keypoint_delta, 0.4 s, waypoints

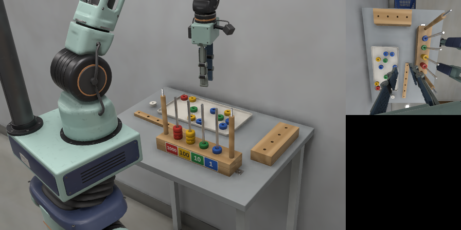R 69 558 1234, -1 100 -1, -37 -1 -93, 39. Base. Camera 781, -3 49 87, 100 7 0

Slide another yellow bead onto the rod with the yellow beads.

R561594603481499507523501499 B500500500
